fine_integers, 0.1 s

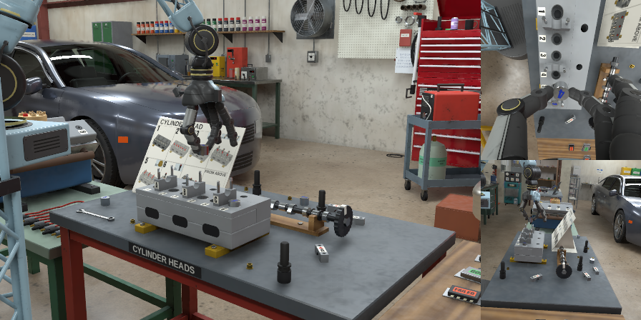R 424 -356 267, 1 0 -100, 96 -27 1, 24, tips 0 -25 175, 30 95 176, 0 23 177, -30 95 176. Camera -809 -1011 524, 89 39 -21, 40 -92 0
42422,-35634,26713,25019,18967,145,2404,0,-2474,17514,3034,9494,17603,0,2259,17722,-3035,9494,17603

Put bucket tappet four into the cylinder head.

41239,-36079,21100,25017,18964,46,914,0,-303,16662,3034,9458,17619,0,-1137,16121,-3034,9458,17619
